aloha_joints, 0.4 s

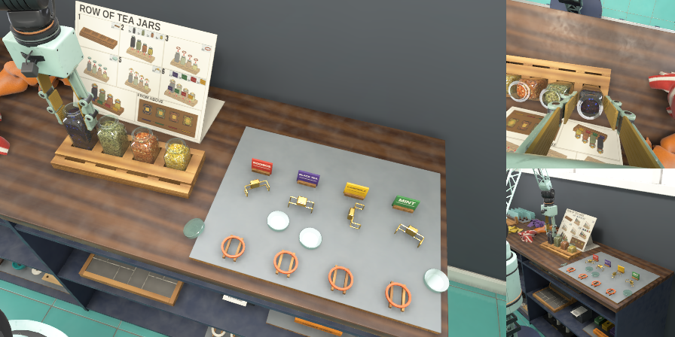R joints -24 34 121 -1 25 22, 615 260 944, 0 0 -100, -5 100 0, 67. Torso joints 147. Base. Camera 50 -351 1656, 60 15 -78, 29 -96 4
[-0.422, 0.590, 2.114, -0.013, 0.435, 0.387, 0.38, 0.147, 0.000, 0.000, 0.000]

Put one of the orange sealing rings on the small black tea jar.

[-0.419, 0.584, 2.112, -0.010, 0.443, 0.381, 0.38, 0.147, 0.000, 0.000, 0.000]
